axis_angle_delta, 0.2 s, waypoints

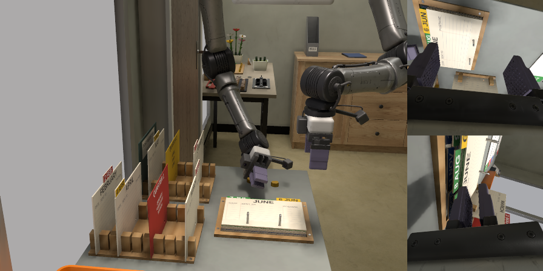R 297 -53 63, 95 9 -31, 26 35 90, 13. L 472 69 216, 0 0 -100, 100 -3 0, 94. Camera 1449 -102 593, -94 -9 -32, -10 100 0

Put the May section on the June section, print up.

right position: 0.6 -1.2 1.0; rotation: -0.77 0.27 0.58 9.5
left position: 0.0 0.0 0.0
